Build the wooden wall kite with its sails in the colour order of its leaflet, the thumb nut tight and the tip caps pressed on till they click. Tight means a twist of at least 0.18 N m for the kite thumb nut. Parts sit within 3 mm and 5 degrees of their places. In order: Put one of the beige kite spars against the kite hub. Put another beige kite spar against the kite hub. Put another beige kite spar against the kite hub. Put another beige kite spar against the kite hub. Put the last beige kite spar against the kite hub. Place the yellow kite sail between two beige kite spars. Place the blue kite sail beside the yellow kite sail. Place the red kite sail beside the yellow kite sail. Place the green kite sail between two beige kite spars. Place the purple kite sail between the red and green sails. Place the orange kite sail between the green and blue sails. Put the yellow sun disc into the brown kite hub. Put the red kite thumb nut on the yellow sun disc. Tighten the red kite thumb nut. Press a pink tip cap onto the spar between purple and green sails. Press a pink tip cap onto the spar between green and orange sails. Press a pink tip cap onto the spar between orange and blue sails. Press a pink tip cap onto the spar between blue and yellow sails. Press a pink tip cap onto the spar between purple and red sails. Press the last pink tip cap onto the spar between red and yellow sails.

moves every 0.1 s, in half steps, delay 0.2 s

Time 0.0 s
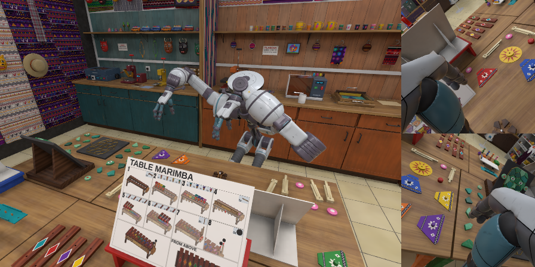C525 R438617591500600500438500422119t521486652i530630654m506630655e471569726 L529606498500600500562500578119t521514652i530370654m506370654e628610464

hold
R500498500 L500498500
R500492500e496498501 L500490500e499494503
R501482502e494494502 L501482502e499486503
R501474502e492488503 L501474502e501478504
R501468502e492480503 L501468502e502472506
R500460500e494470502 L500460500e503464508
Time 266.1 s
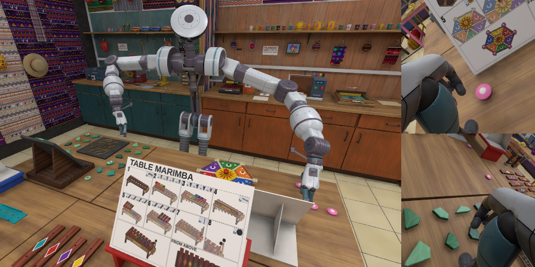C525 R365650578500600500536500407032t524522636i524594637m509554593e319543696 L622662433499600501523499597031t524478637i524406638m508446593e631565562

L570502492498438498500
L574502490498436496500
L578504488498432496500
L576510488498432496500
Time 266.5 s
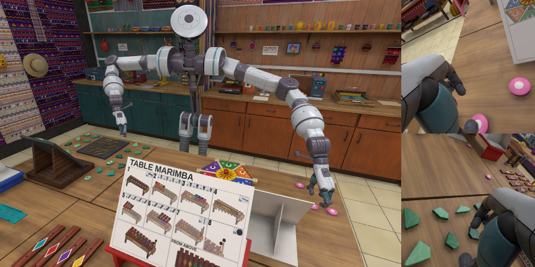C525 R365650578500600500536500407032t524522636i524594637m509554593e319543696 L638662431499600501478499598031t524478637i524406638m508446593e632563562

L570516490498438496500
L548526492500458496500
L526530496500476496500
L510520498
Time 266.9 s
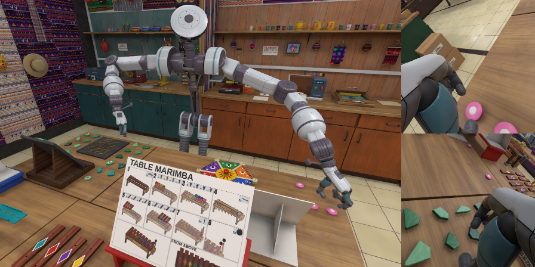C525 R365650578500600500536500407032t524522636i524594637m509554593e319543696 L651665429499600500440499580031t524478637i524406638m508446593e627569558

hold
L498500502500500498500
L498502502
L500506500
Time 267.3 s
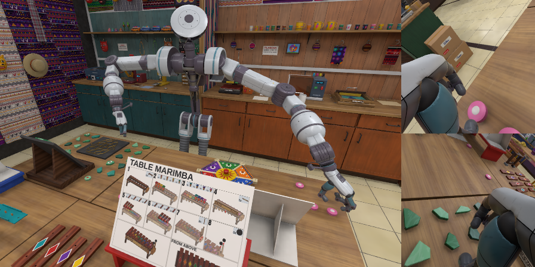C525 R365650578500600500536500407032t524522636i524594637m509554593e319543696 L653668428500600500437500578031t524478637i524406638m508446593e626571556

L502518494
L502532492
L500542494
L500542498
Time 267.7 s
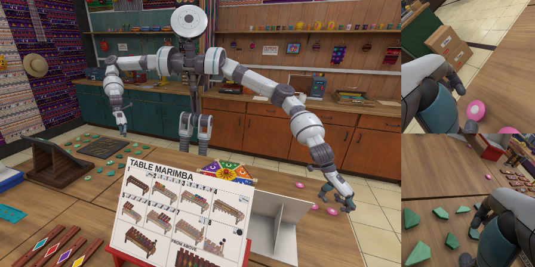C525 R365650578500600500536500407032t524522636i524594637m509554593e319543696 L653671428500600500437500578031t524478637i524406638m508446593e623574555

L500532500
L500518500
L500508500
hold
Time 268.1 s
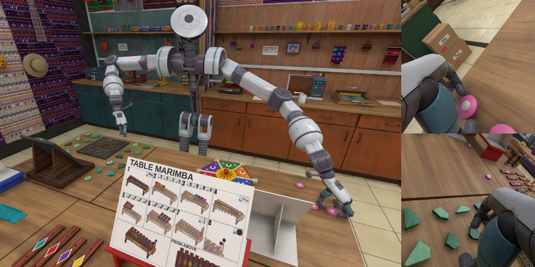C525 R365650578500600500536500407032t524522636i524594637m509554593e319543696 L653678427500600500437500578031t524478637i524406638m508446593e620578553

Li500499501
hold
Lt500498496i501502497
L500504502t500495497i501505497
L498502500
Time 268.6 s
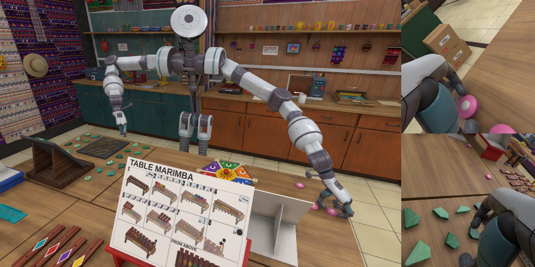C525 R365650578500600500536500407032t524522636i524594637m509554593e319543696 L653678427500600499437501578031t524477636i524406637m508446593e620578553

L500496500i500504500
Li500505500
Lt500499500i500505500
Lt500496500i501505500
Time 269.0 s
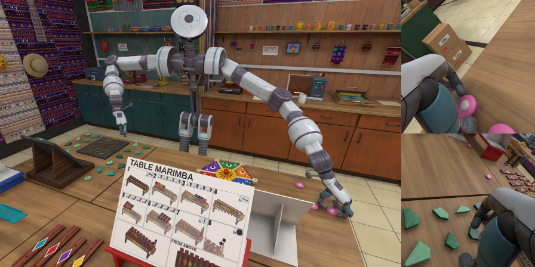C525 R365650578500600500536500407032t524522636i524594637m509554593e319543696 L653678427500600500437500578023t524473634i525412635m508446593e620578553

Lt500499499i500501499
Lt501493497i501506497m500500498
Lt501487496i502512495m500501496
Lt502484495i503515494
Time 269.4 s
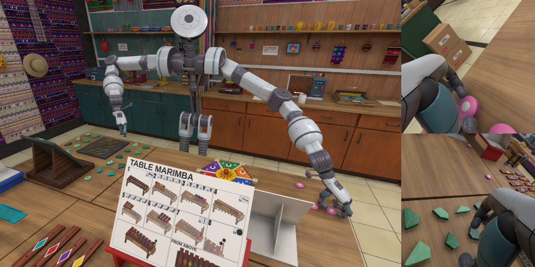C525 R365650578500600500536500407032t524522636i524594637m509554593e319543696 L653678427500600500437500578020t524472633i525415635m508446592e620578553

Lm500500496
Lt502483495i503516494m500500496
Li502517494m500500496
L498494500m500500496
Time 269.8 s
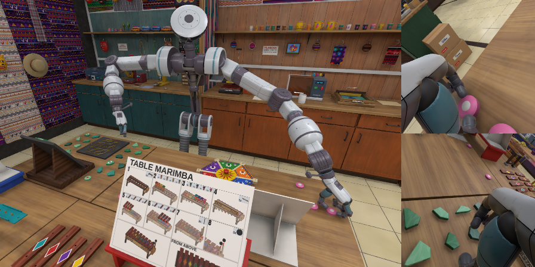C525 R365650578500600500536500407032t524522636i524594637m509554593e319543696 L653678427500600500437500578019t524470633i526415635m508446587e620578553

L496468502m500500496
L486442510
L460432536t501483493m500499497
L428444562
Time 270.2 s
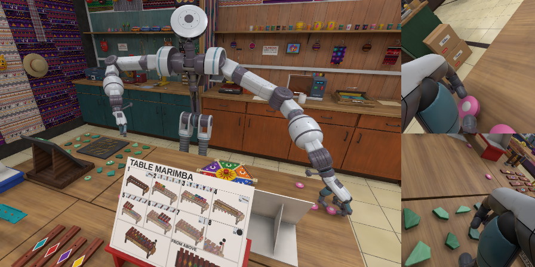C525 R365650578500600500536500407032t524522636i524594637m509554593e319543696 L652672428500600500437500578018t525471634i525416635m508446582e624573556

L410462580
L402478584m500499498
L400490586
L400496584
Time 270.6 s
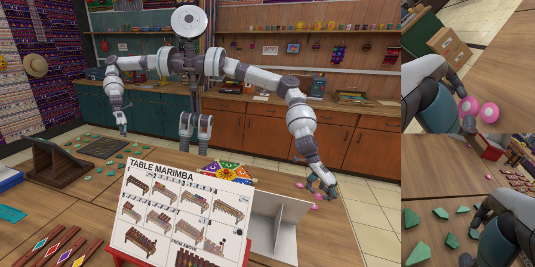C525 R365650578500600500536500407032t524522636i524594637m509554593e319543696 L635663443501600499437502577019t524470634i525416636m508445580e636558567

L400498586
L398500588502500502500
L398500588
L398502586
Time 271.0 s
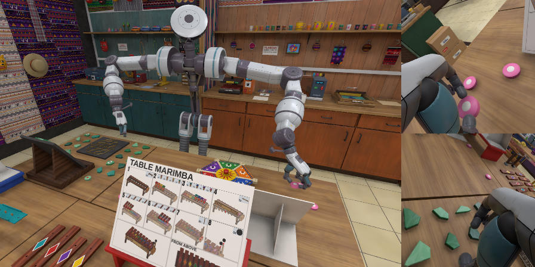C525 R365650578500600500536500407032t524522636i524594637m509554593e319543696 L614662461501600499437501577019t524470634i525416636m508445579e640547572

L400502586
L400502586
L400502586
L398502586
